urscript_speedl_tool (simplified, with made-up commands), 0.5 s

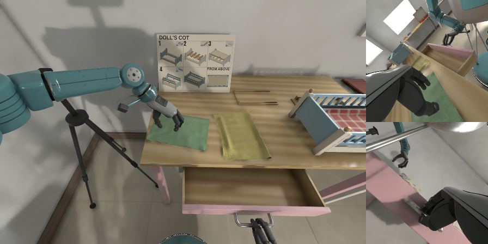R 246 600 62, 0 50 87, 0 -87 50, 3, tips 16 36 124, 22 54 125, 5 55 125. L -58 430 356, 0 100 0, -99 0 16, 46, tips 15 -16 124, 21 -77 126, 4 -77 125. Base. Head 0 49. Camera 1313, 0 75 66, 100 0 0

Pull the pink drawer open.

right: speedl(in_tool([0.002, -0.013, -0.024, 0.00, 0.00, 0.00]), a=5)
right: rq_move(255)
right: set_thumb([0.000, 0.000, 0.000])
right: set_index([0.000, 0.000, 0.000])
right: set_middle([0.000, 0.000, 0.000])
left: speedl(in_tool([0.000, 0.000, 0.000, 0.00, 0.00, 0.00]), a=5)
left: rq_move(133)
left: set_thumb([0.000, 0.000, 0.000])
left: set_index([0.000, 0.000, 0.000])
left: set_middle([0.000, 0.000, 0.000])
set_base([0.000, 0.000, 0.000])
set_head([0.00, 0.00])
